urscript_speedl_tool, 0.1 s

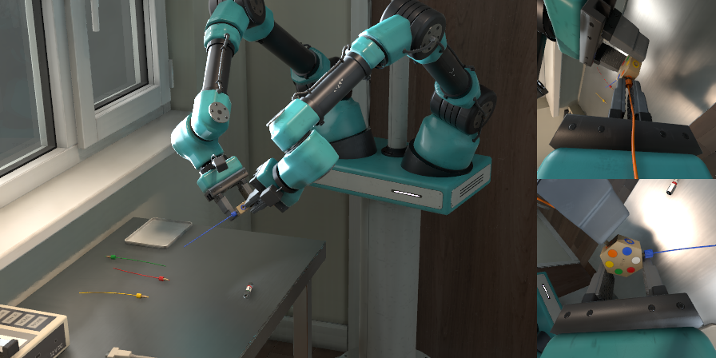R -74 714 1811, 54 77 -35, -80 33 -50, 44. L -44 681 1758, -63 65 43, 71 71 -3, 8. Camera 1611, -1 34 94, 100 2 0

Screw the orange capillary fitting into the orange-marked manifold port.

speedl(in_tool([0.000, 0.000, 0.000, 0.00, 0.00, 0.00]), a=5) # right
rq_move(161) # right
speedl(in_tool([0.005, -0.025, 0.002, -0.03, 0.00, 2.02]), a=5) # left
rq_move(255) # left
